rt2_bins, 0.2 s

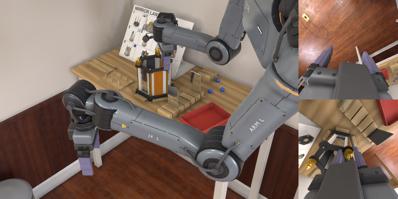R 290 -587 175, 0 0 -100, -21 98 0, 37. L 496 63 247, 0 0 -100, 0 -100 0, 94. Base. Camera 282 712 917, 6 -81 -58, -100 -5 -3

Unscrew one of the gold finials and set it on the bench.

0 128 128 128 128 128 127 255 128 128 128 128 128 128 0 128 128 128
